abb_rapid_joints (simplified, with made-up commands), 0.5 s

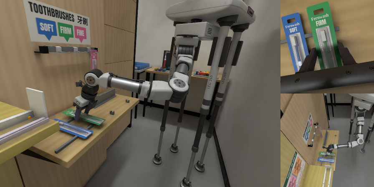R joints -36 64 79 86 -70 -75 17, 840 -151 777, 19 -35 -92, -89 -46 -1, 53. Torso joints 619. Base. Camera 1021 472 1120, -63 -70 -33, -75 65 7
MoveAbsJ [-35.7,64.3,79.4,86.0,-69.8,-75.3,17.0], v10, fine, tool0;
g_MoveTo 52.9;
Set_torso [618.7];
Set_base [0.0,0.0,0.0];

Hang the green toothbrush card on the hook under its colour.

MoveAbsJ [-44.9,60.3,77.1,98.0,-71.6,-69.8,17.2], v150, fine, tool0;
g_MoveTo 51.8;
Set_torso [617.3];
Set_base [0.1,-0.1,0.0];
